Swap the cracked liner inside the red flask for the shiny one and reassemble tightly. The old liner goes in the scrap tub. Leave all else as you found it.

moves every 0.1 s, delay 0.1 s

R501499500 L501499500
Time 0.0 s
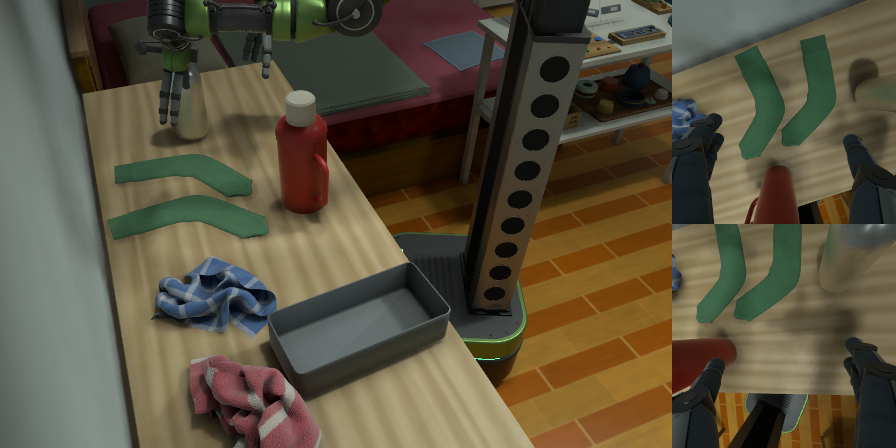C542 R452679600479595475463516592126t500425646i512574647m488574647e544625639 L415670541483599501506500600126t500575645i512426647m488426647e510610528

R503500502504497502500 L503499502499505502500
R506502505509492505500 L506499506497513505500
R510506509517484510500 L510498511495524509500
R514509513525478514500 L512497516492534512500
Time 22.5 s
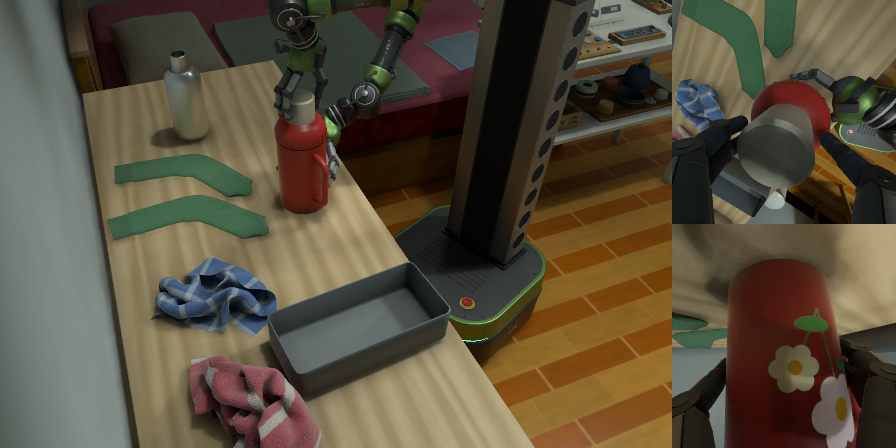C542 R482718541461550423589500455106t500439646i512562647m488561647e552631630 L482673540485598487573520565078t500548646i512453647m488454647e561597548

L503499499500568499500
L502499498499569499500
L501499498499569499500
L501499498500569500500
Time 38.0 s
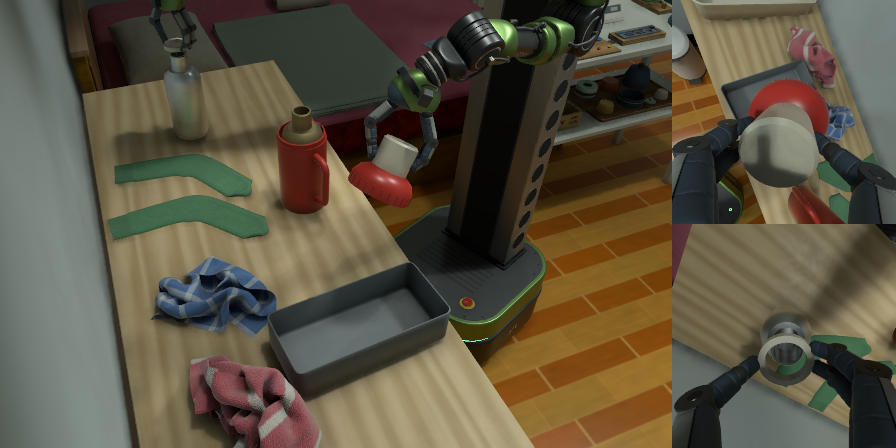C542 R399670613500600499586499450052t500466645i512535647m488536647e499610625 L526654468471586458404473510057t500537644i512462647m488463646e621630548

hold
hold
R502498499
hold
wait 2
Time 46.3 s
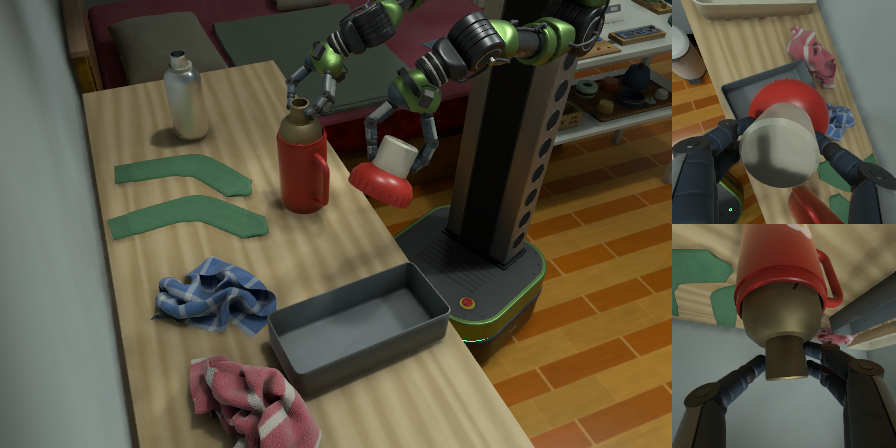C542 R482672540454565439580500440036t500475645i512528646m488528647e559631642 L526655468471586458404473510057t500537645i512463646m488464646e621630547

R501440501
R500437500
R500435500
R501436501
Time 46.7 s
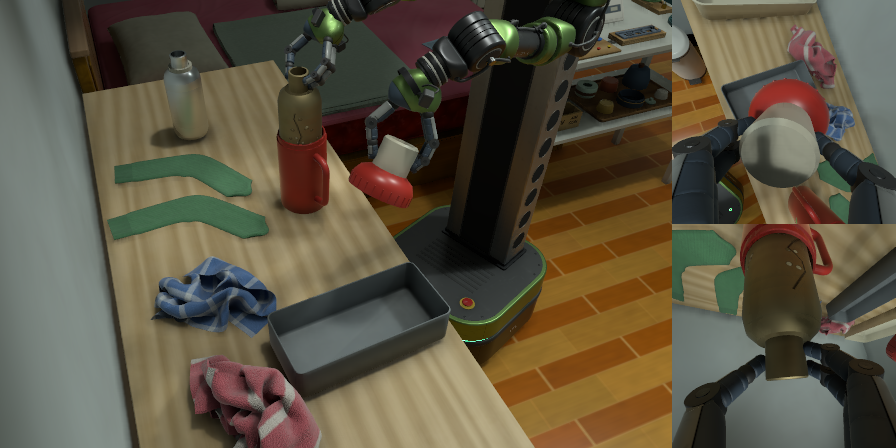C542 R482652540454564439580500440036t500475645i512528646m488528647e558631641 L526654468471586458404473510057t500537645i512463646m488464646e621630547

R501439501
R501442500
R500447494500502500500
R500453487500505500500
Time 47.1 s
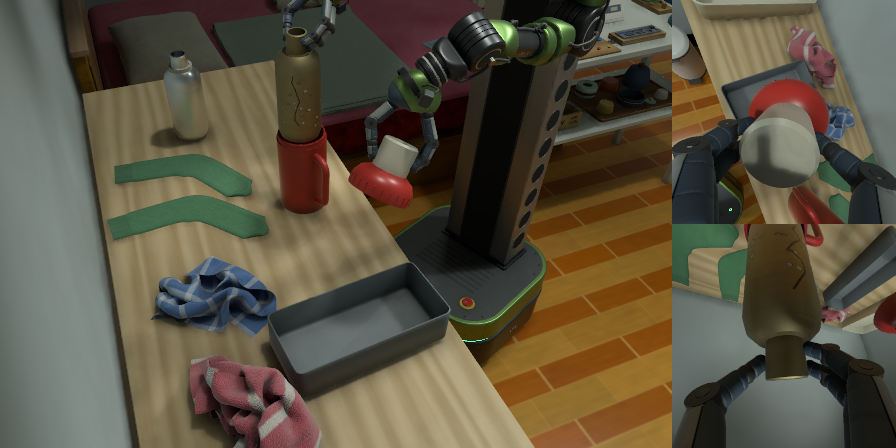C542 R482631540454564439580500440036t500475645i512528646m488528647e555631635 L526654468471586458404473510057t500537645i512463646m488464646e621630547

R497470477500511500500
R495487470500517500500
R494503467499521500500
R494510468499522500500
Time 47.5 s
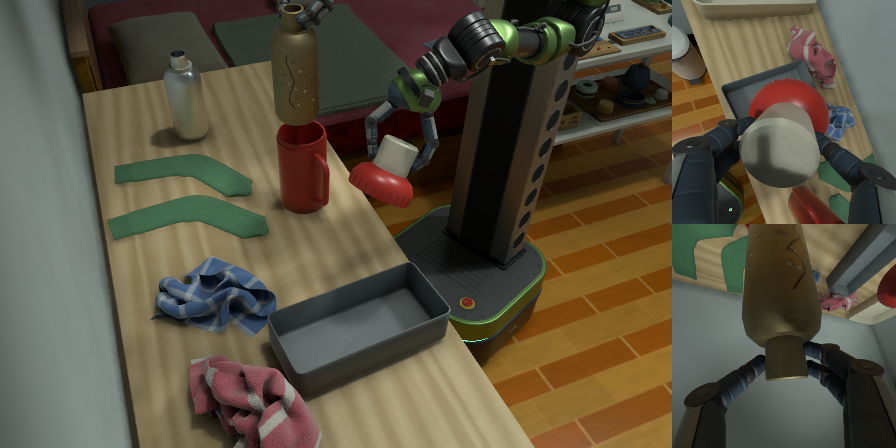C542 R480619534448565444573500432036t500475645i512528646m488528647e550629620 L526654468471586458404473510057t500537645i512463646m488464646e621630547

R495514472500522500500
R496515477500519500500
R497513483500515500500
R498510489500511500500
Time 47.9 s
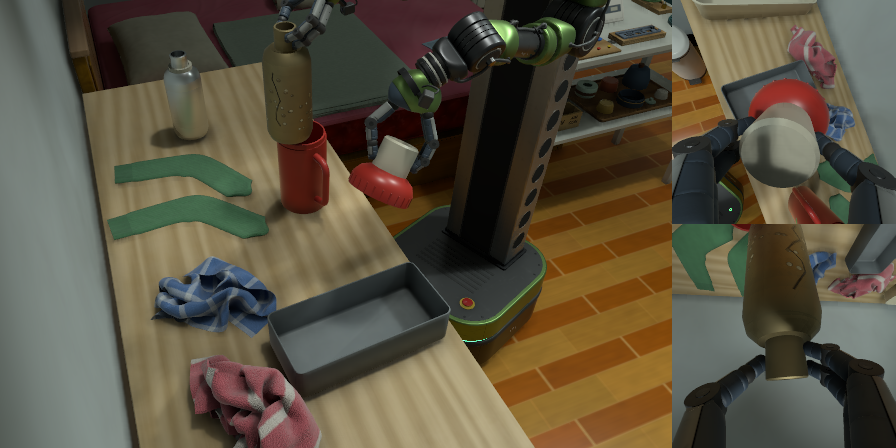C542 R478624523435565460553500415036t500475645i512528646m488528647e547625605 L526655467471586458404473510057t500537645i512463646m488464646e621630547

hold
R500501499
hold
hold
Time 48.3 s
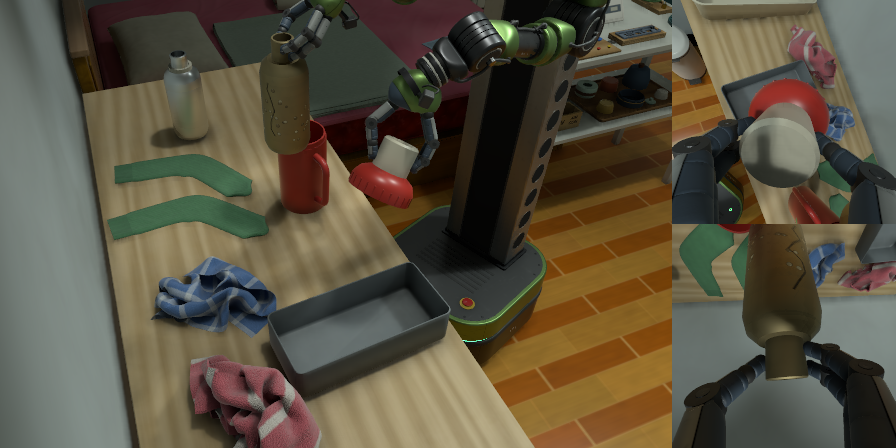C542 R477627520431565466544500410036t500475645i512528646m488528647e546622600 L526655467471586458404473510057t500537645i512463646m488464646e621630548

hold
B503504500
B508512500
B514521500
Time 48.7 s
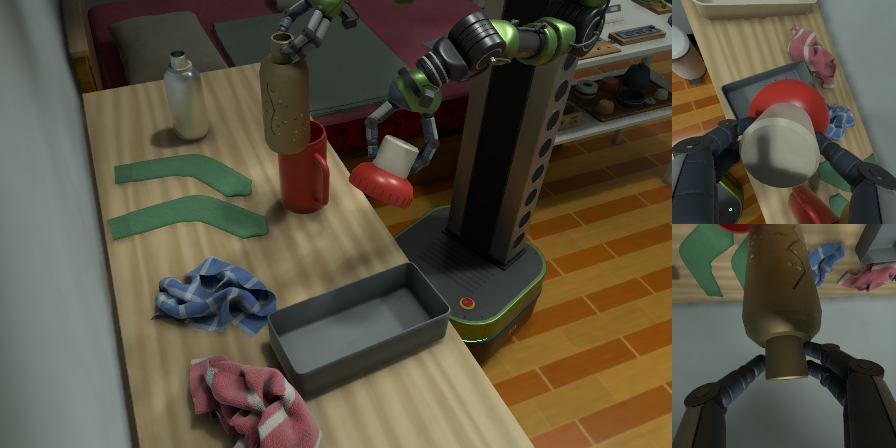C542 R477627520432565466544500410036t500475645i512528646m488528647e546622599 L526654467471586458404473510057t500537645i512463646m488464646e621630547

B520529500
B525536500
B530542500
B533548501
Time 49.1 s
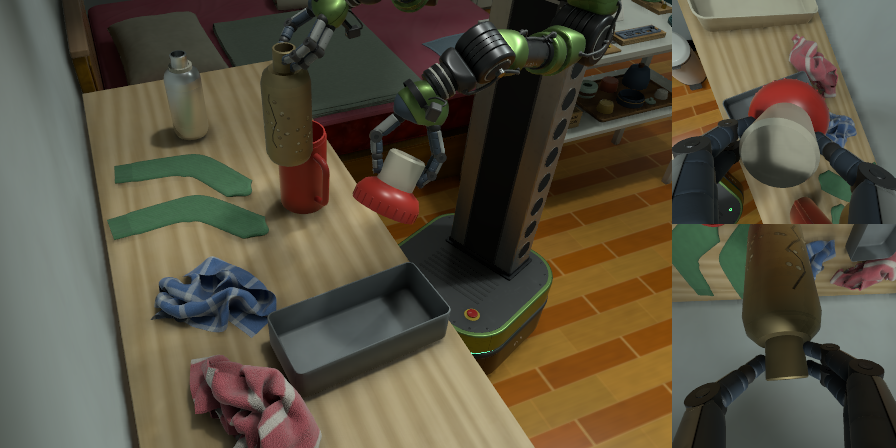C542 R479627506432565466544500410036t500475645i512528646m488528647e548622585 L528654454471586457404473510057t500537645i512463646m488464646e623630533

Rt500512497i500488497m500488496 B536552501
B538555500
B539556500
B539556500
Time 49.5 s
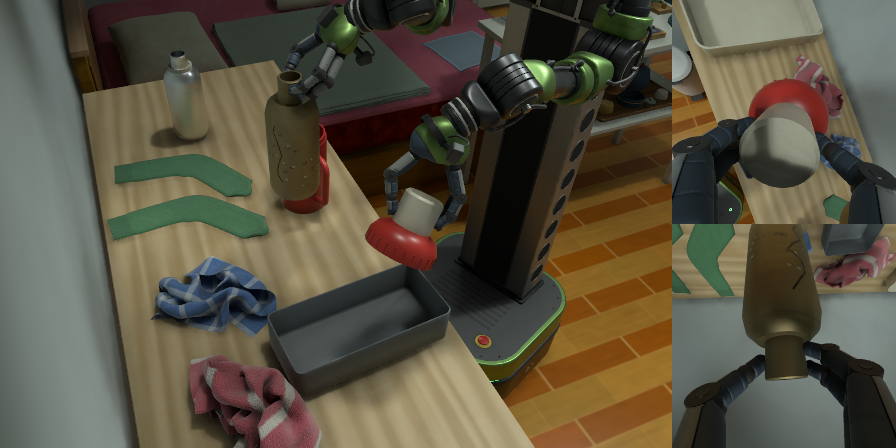C542 R483627479432565466544500410036t500474645i512527646m488527646e552622560 L533654427471586458404473510057t500537645i512463646m488464646e627630507

B539556501
B538554501
B535550500
B531545500
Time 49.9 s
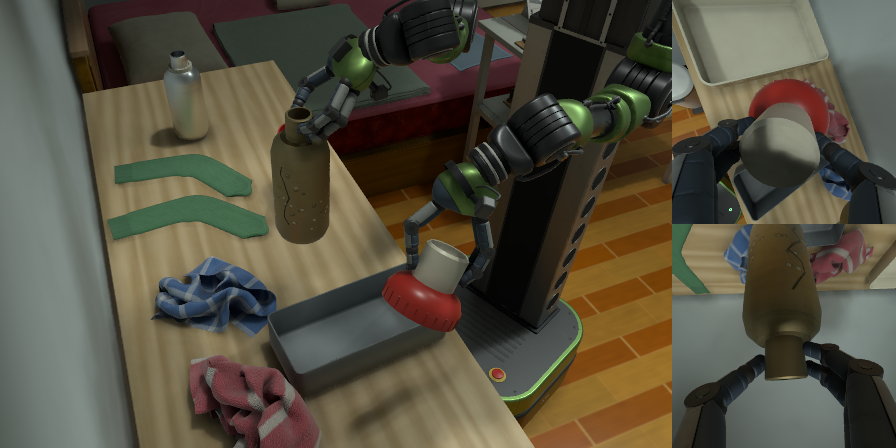C542 R488627450432565466545500411036t500474645i512527646m488527646e557622531 L538655398471586458404473509057t500537645i512463646m488464646e632630478

B527540500
B523533500
B518525500
B512517501
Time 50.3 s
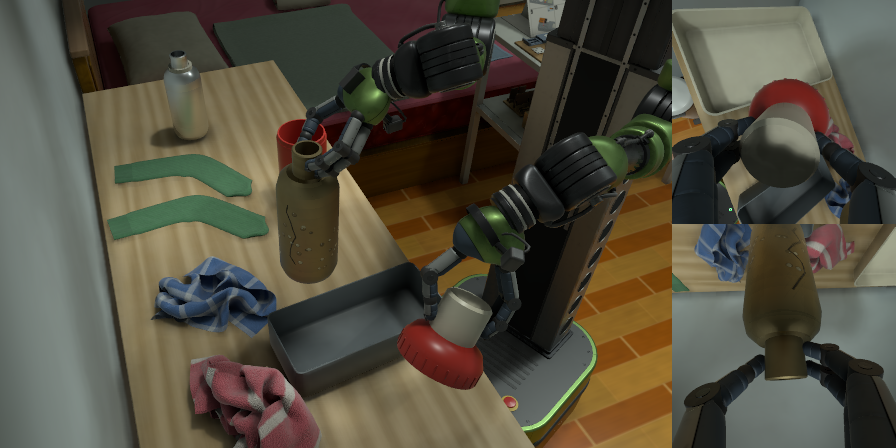C542 R492627429432565466545500410036t500474645i512527646m488527646e560623510 L541655377471586458404472509057t500537645i512463646m488464646e636630458

B506509500
hold
hold
hold
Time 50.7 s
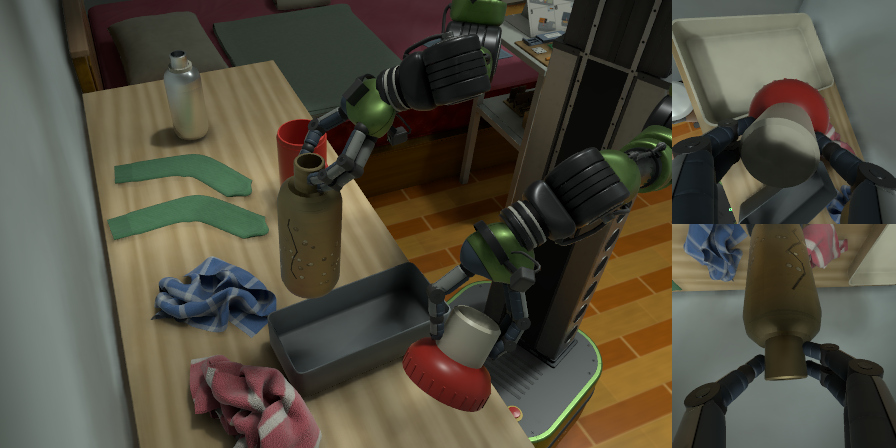C542 R492627423432565466545500410036t500474645i512527646m488527646e561623505 L542655371471586458404473509057t500537645i512463646m488464646e637630452

hold
hold
hold
hold
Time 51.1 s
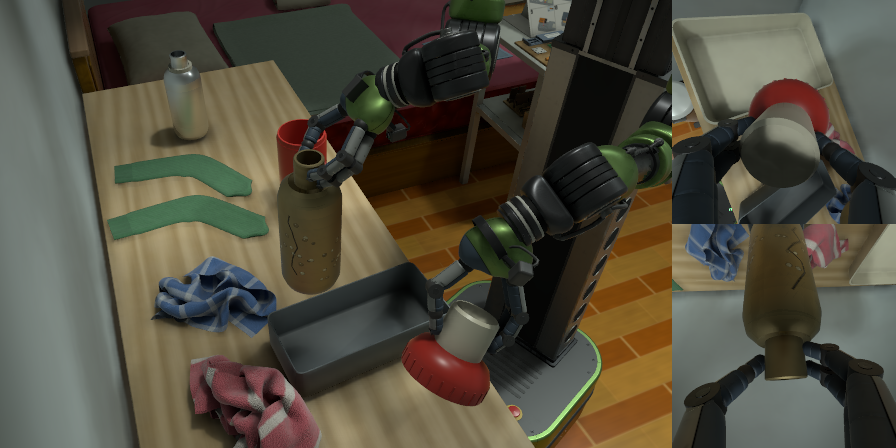C542 R492627424432565466545500410036t500474645i512527646m488527646e561622504 L542654372471586458404473509057t500537645i512463646m488464646e636630452

hold
hold
hold
hold
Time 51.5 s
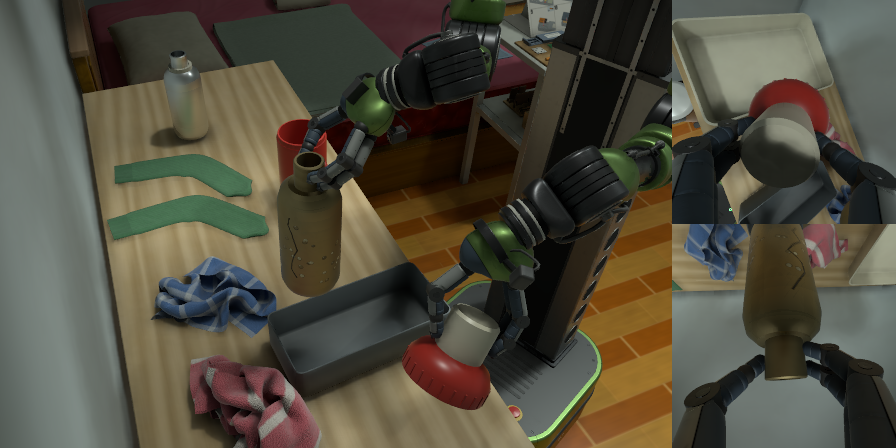C542 R492627424432565466545500410036t500474645i512527646m488527646e561622504 L542655371471586458404473509057t500537645i512463646m488464646e636630452

hold
hold
R501510501
R502523502
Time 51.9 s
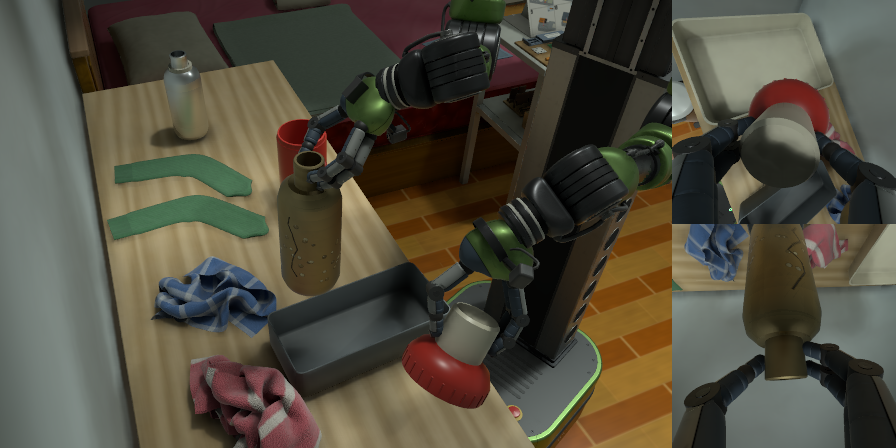C542 R492627424432565466545500410036t500474645i512527646m488527646e561622504 L542655372471586458404473509057t500537645i512463646m488464646e636630452

R502538503
R502546503
R502551503
R503553503
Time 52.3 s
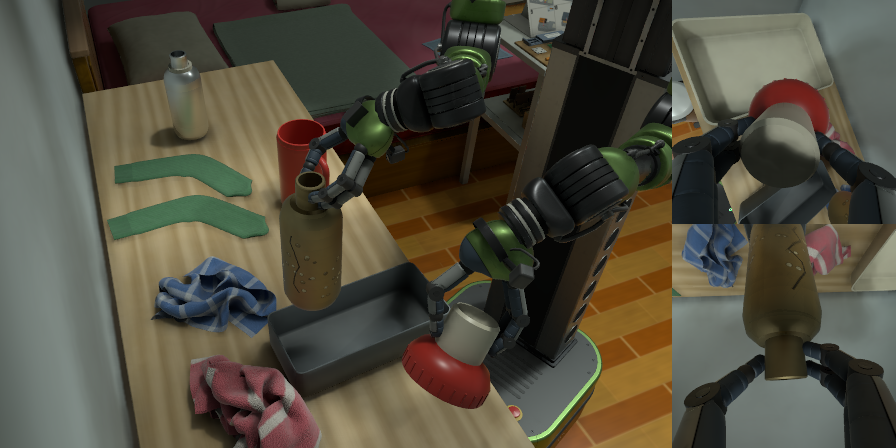C542 R492638424432565466544500410036t500474645i512527646m488527646e562624508 L542654372471586458404473509057t500537645i512463646m488464646e636630452

R503553503
R503553503
R502553502
R502552502
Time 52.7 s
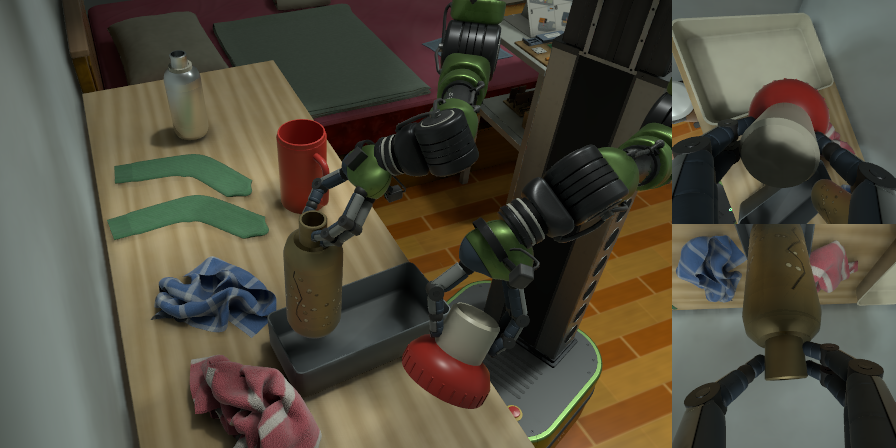C542 R493658424431565466544500410036t500474645i512527646m488527646e563625511 L542655372471586458404473509057t500537645i512463646m488464646e636630452

R502547502
R501540502
R501529501
R502519502499500501500
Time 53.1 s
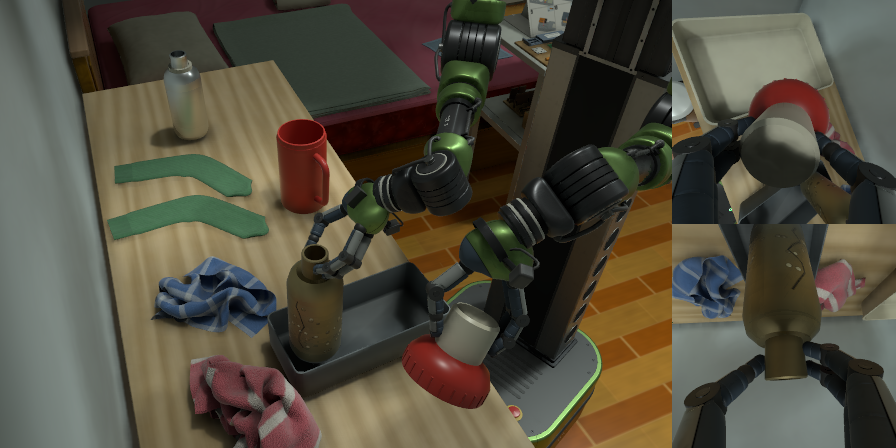C542 R493675425432565466544500410036t500474645i512527646m488527646e563625510 L542654372471586458404473509057t500537645i512463646m488464646e636630452

R510508506499500502500
R520502511498500504500
R532499517497500506500
R540500522496500507500
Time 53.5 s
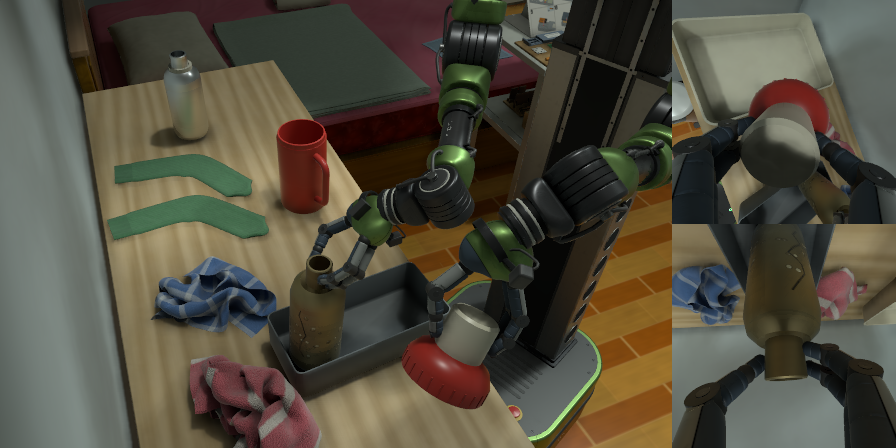C542 R496680426430563465544500410036t500474645i512527646m488527646e564626511 L542655372471586458404473509057t500537645i512463646m488464646e636630452

R545502524497500506500
R547505525
R547509524501500499500
R546513524503500494500
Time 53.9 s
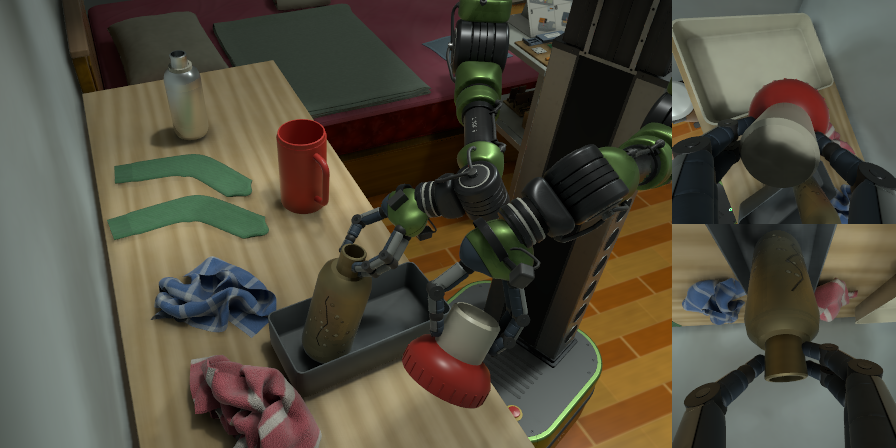C542 R511681433426556463544500410036t500474645i512526646m488527646e570629521 L542654372471586458404473509057t500537645i512463646m488464646e636630452

R544517523504500491500 Lm500533489
R542522522505500489500
R538528520506500488500
R533535517506500488500
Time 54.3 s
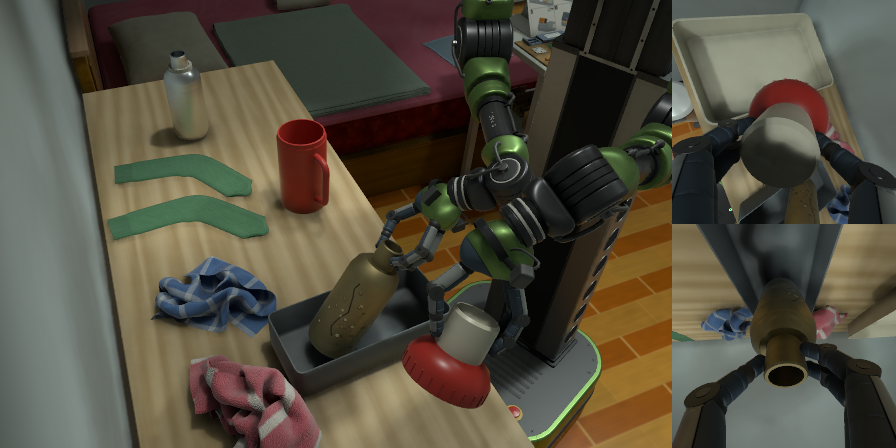C542 R527686441431563465544500410035t500474645i512525646m488527646e572630528 L542654372471586458404473509057t500537645i512463646m488464646e636630452

R522542512506500487500
R511546506506500488500
R503543501506500489500
R499538500505500490500
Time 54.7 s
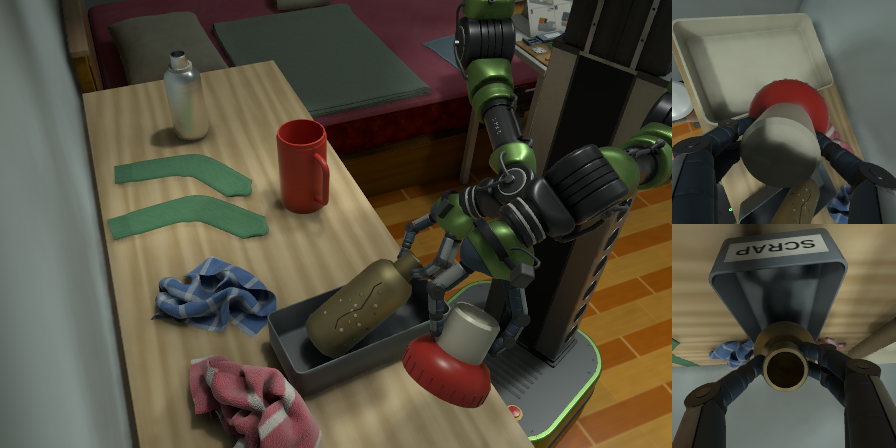C542 R536700446440574470544500410034t500474645i512524646m488527645e573630528 L542654372471586458404473509057t500538645i512463646m488464646e636630452

R497533499504500491500i500493498m500490499
R497531500504500492500
R497528500503500493500
R499525500503500494500
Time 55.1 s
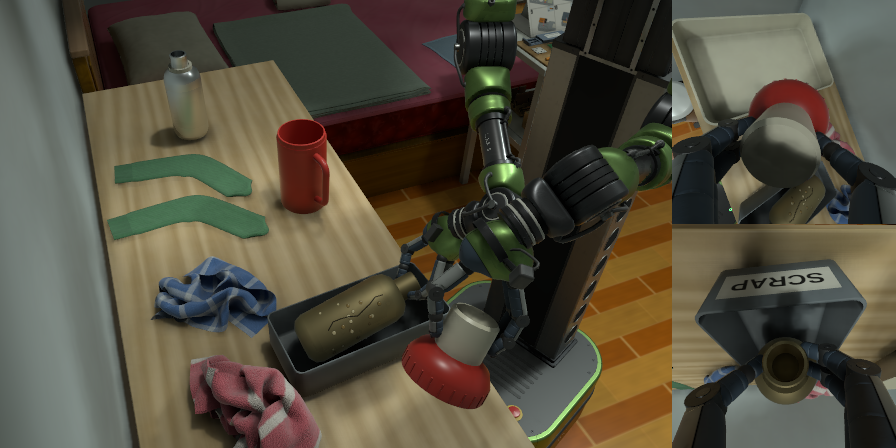C542 R536713445448582474544500410035t500474645i512525646m488527646e572629521 L542655372471586458404473509057t500538645i512463646m488464646e636630452

R500519500502500496500
R500515501502500497500i500491497m500489498
R501513502501500497500
R501511502501500497500
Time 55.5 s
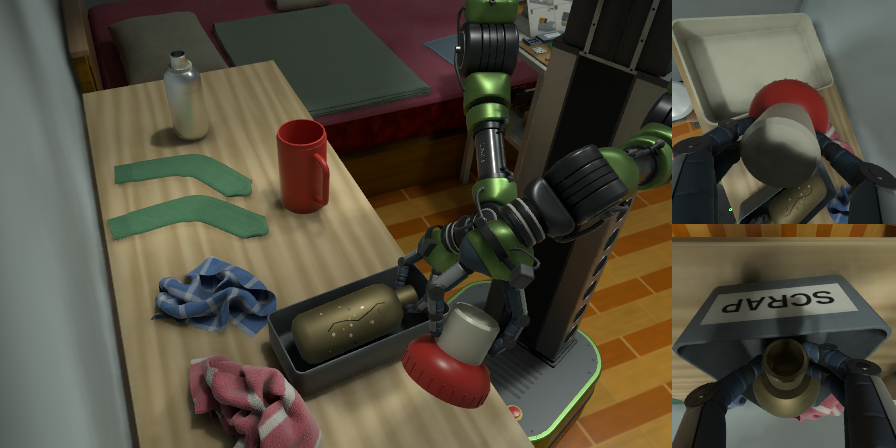C542 R535721445453585477544500410035t500474645i512526647m488527646e571627515 L542655372471586458404473509057t500538645i512463646m488464646e636630452

R501507501
hold
hold
hold
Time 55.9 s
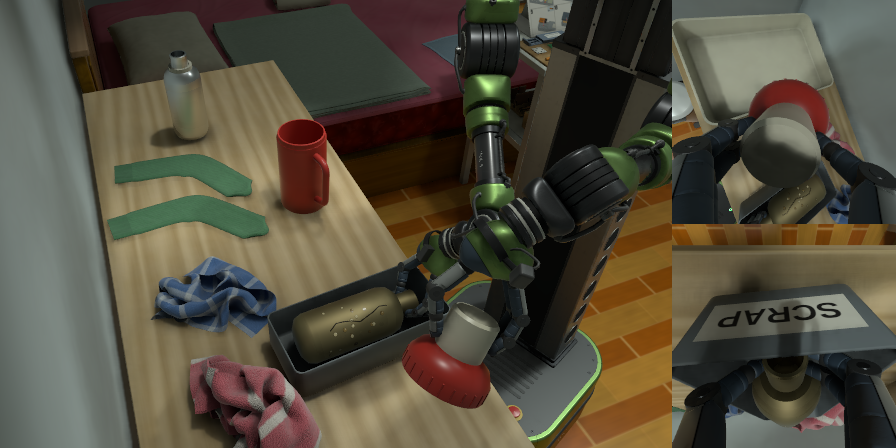C542 R536724445455586477544500410035t500474645i512526647m488527646e571626513 L542654372471586458404473509057t500538645i512463646m488464646e636630452

R500500501t500509498i500492498m500492499
R500500501500500500500t500503499i500497499m500497499
R500500501500500501500t500499500i500501500m500501500
R500498501t500498500i500502500m500502500
R500492501499500501500t500497500i500503500m500503500
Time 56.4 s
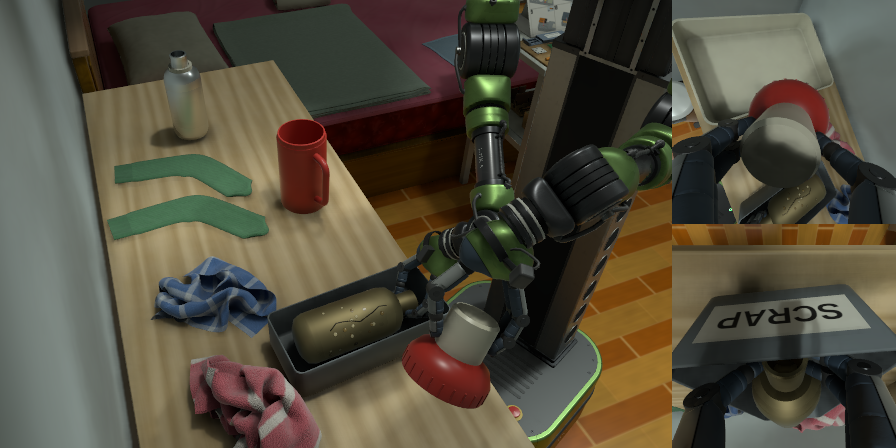C542 R536725445454586478544500410038t500472645i512527647m488529646e571626512 L542654372471586458404473509057t500538645i512463646m488464646e636630452

R500484501t500496500i500504500m500504500
R501473501t500487500i500512500m500512501
R500463502t500480500i500520500m500519501
R498452503500501500500t500479500i500521500m500520500
